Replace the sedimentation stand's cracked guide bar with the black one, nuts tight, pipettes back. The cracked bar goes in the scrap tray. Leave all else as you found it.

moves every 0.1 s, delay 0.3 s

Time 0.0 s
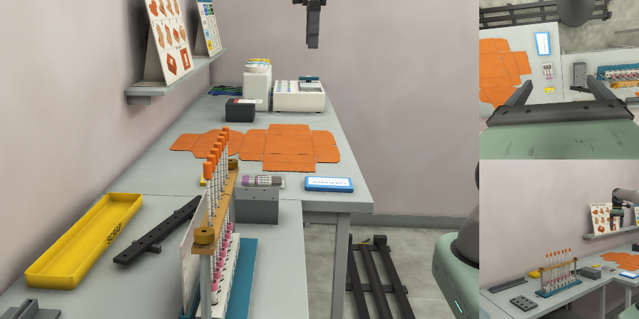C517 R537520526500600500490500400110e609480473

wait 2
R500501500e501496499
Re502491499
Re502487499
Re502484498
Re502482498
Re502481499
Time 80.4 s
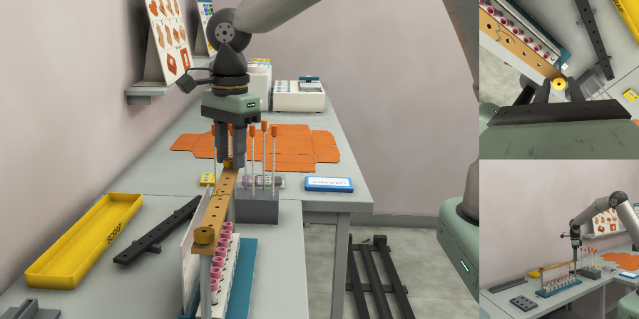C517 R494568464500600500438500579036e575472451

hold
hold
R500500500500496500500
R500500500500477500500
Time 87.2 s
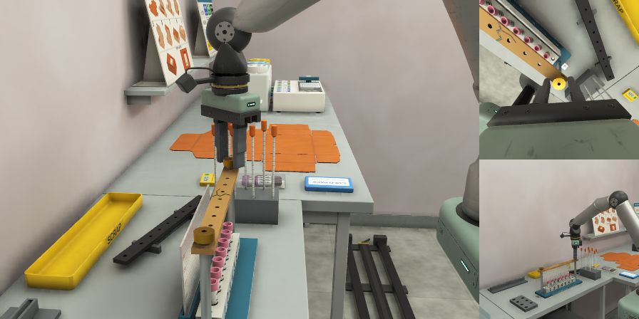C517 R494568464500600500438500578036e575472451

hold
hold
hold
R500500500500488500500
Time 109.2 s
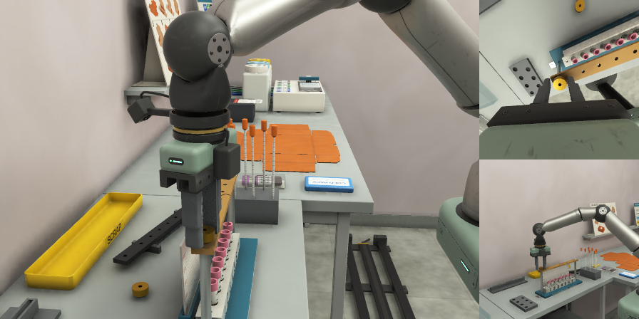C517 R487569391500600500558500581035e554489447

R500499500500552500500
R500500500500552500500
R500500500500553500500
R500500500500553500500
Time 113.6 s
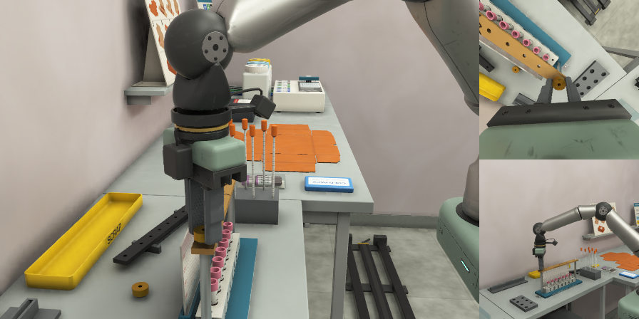C517 R487568391501600501576500435026e560486438

R499501498499447500500
R499501498499447500500
R499501498499446500500
R500501498499446500500
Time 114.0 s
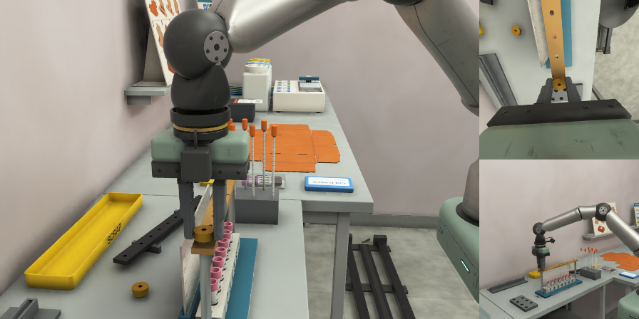C517 R487568391500600501600500509026e557487443

R500501498499446500500
R500501498499446500500
R500501498500447500500
R500501499500447500500
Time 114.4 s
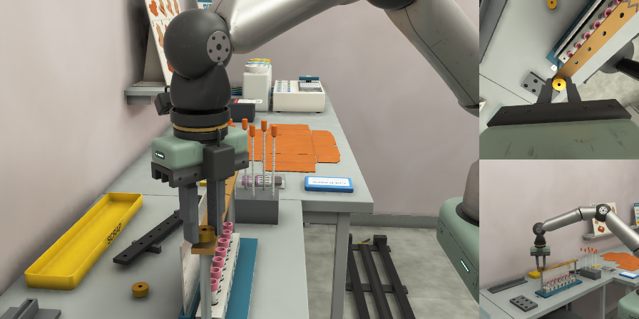C517 R487568391500600500562500579026e554489447

R500501499499458499500
R501501499500480499500
R501501499500495500500
hold
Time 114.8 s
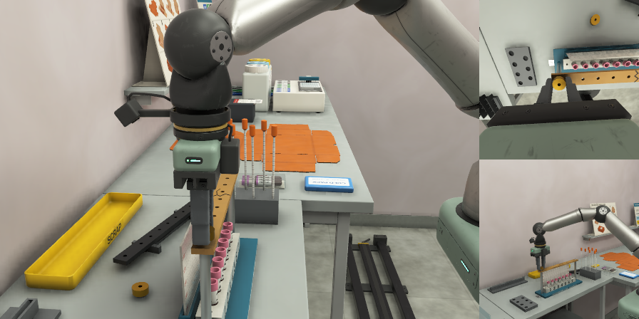C517 R486568391500600500493500600026e551491451

hold
R500501499500500500510
hold
hold
hold
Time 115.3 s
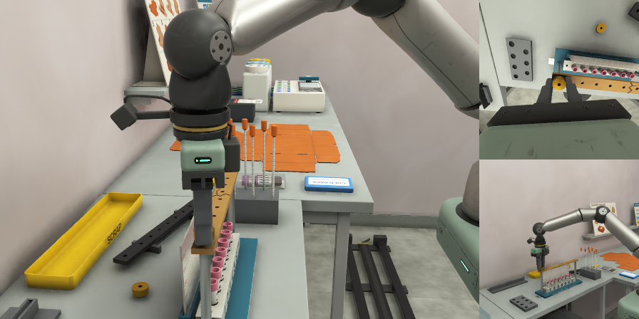C517 R486568391500600500489500599026e551491452

R500500500500512500500
R500500500500533500500
R500499500500548500500
R500500501500553500500
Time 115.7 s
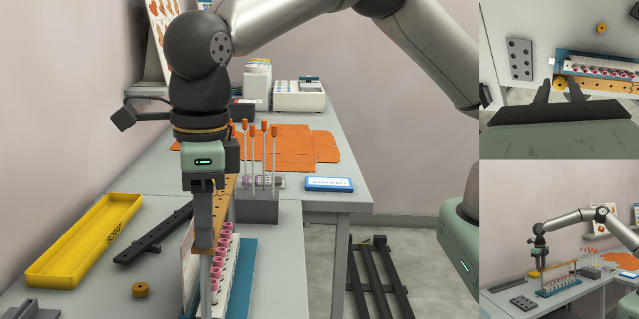C517 R487568391500600500491500600036e551491451

R500500500500553500500
R500500500500553500500
R500500500500553500500
R500500500500553500500
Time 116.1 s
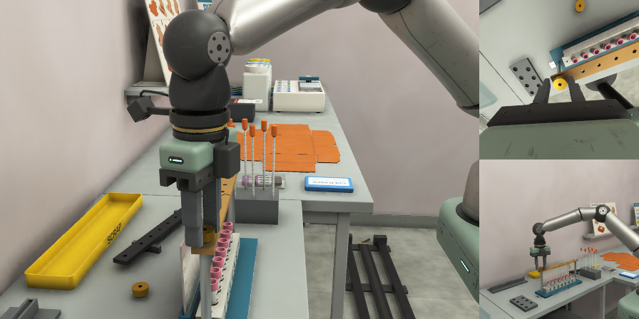C517 R487569391500600500558500581036e554489447

R500499500500552500500
R500500500500552500500
R500500500501553500500
R500500500501553500500
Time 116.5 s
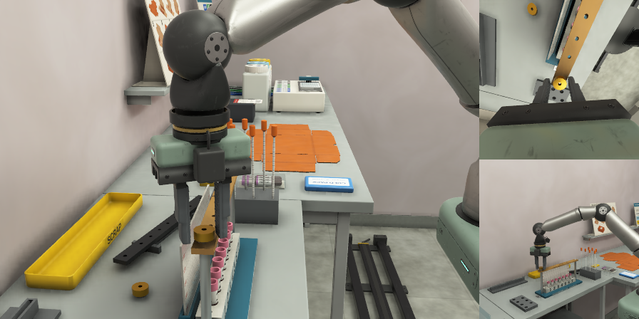C517 R487568391500600500599500514036e557487443

R500500500500553500500
R500500500500553500500
R500500500500553500500
R500500500500552500500
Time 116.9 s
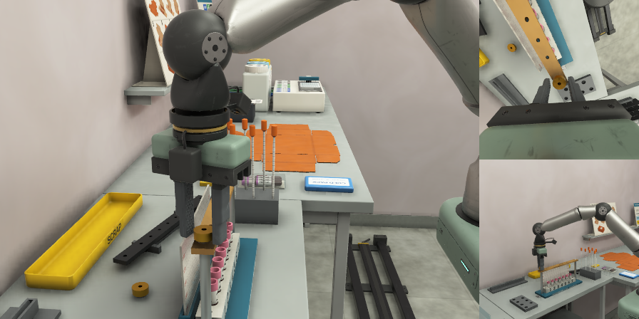C517 R487568391500600500579500439036e560486438

R500500501500552500500
R500500500500553500500
R500500500500553500500
R500500500500553500500
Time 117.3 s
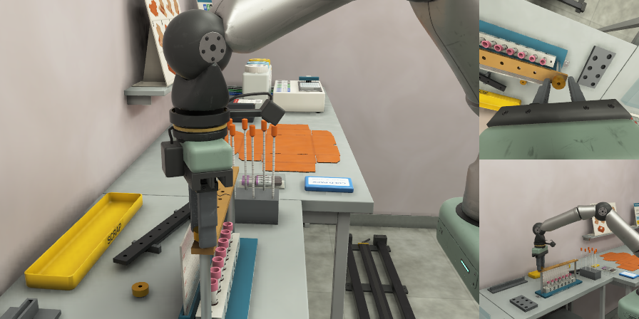C517 R487568391500600500511500401036e563486433

R500500500500553500500
R500500500500552500500
R500500500500552500500
R500500500500553500500
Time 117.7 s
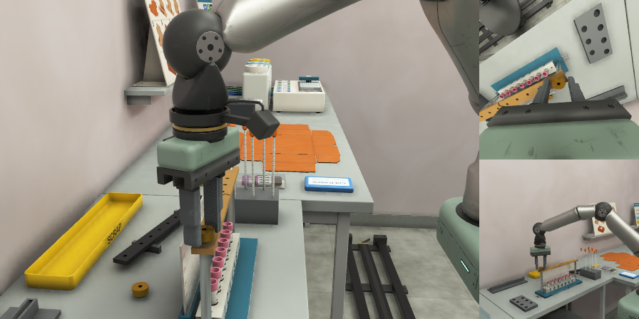C517 R487568391500600500435500424036e565486429

R500500500500553500500
R500500500500552500500
R500500500501541500500
R500500500501520500500
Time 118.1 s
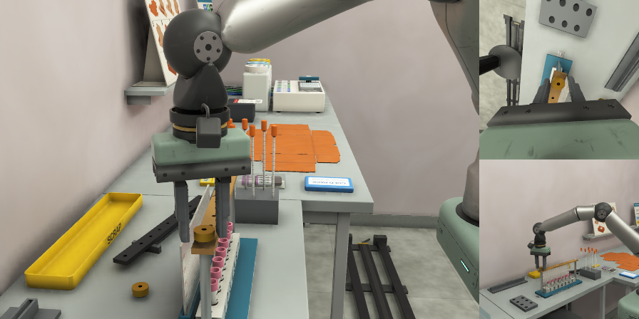C517 R487568391500600500400500494036e567486424

hold
R500500500
R500500500500499500486
hold
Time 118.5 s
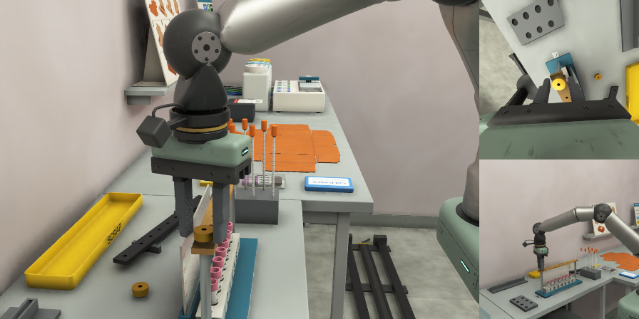C517 R487568391500600500408500540036e568487422

hold
hold
R499500500500488500500
R499500500500467500500
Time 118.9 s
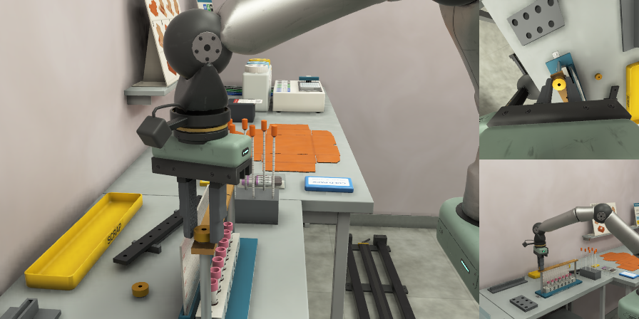C517 R487568390500600500408500540026e568487422

R499500501500452500500
R499500501500447500500
R499500501500446500500
R499500501500446500500
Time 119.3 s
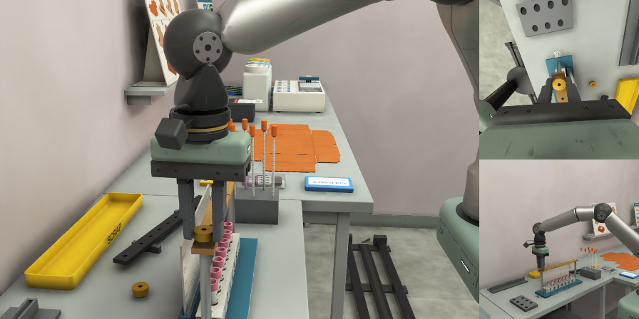C517 R487568390500600500400500498026e567486424

R498500501500447500500
R498500500500447500500
R498500500500446500500
R498500500500446500500
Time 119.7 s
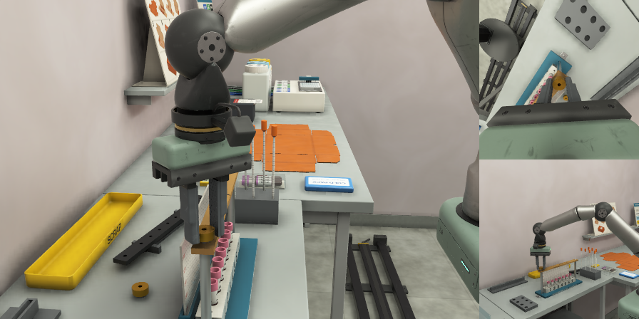C517 R487568391500600500432500427026e565485429

R498500500500446500500
R498500500500446500500
R498500499500446500500
R498500499500447500500
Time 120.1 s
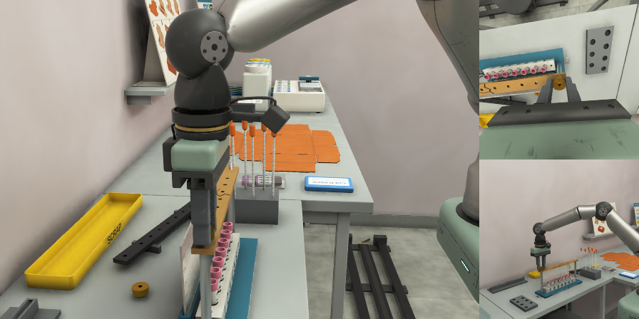C517 R487568391500600500506500400026e563485434

R498500499499447500500
R498500499499446500500
R498500499500446500500
R498500498499446500500
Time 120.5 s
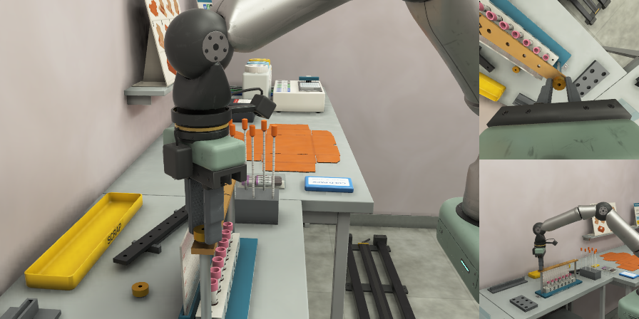C517 R487568391500600500582500443026e560486438

R499500498499446500500
R499500498499446500500
R499501498499447500500
R499501498499447500500
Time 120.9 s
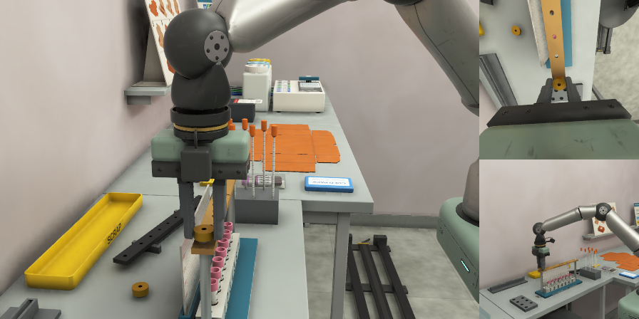C517 R487568391500600501600500510026e557487443

R500501498500446500500
R500501498500446500500
R500501499499446500500
R500501499499446499500
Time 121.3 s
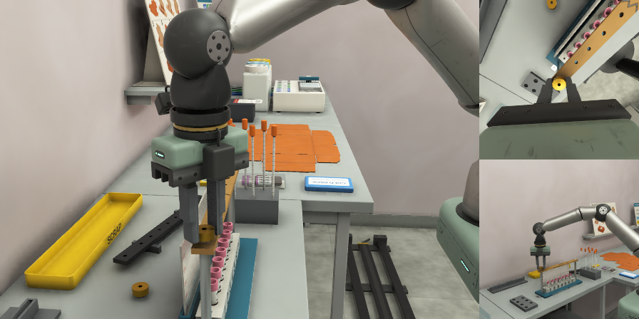C517 R487568391500600501562500578026e554489447

R500501499500458499500
R500501499500480500500
hold
R500501499500499500500
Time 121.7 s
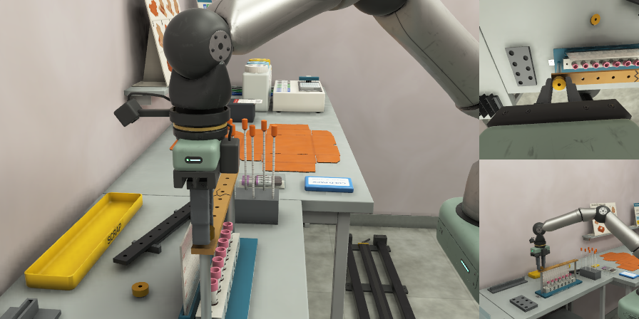C517 R487568391500600500494500600026e551491451

hold
R500501499500500500510
hold
hold
hold
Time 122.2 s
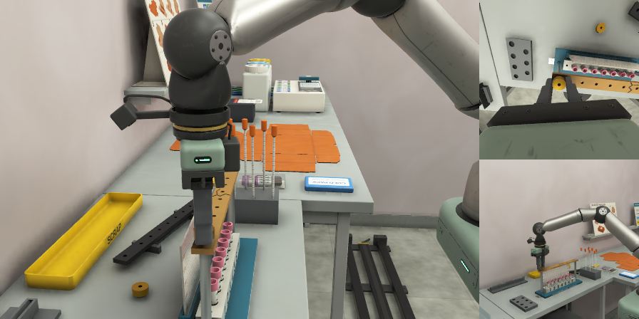C517 R487568391500600500489500599034e551491452

R500499500500512500500
R500499500500533500500
R501500500500547500500
R500500500500552500500
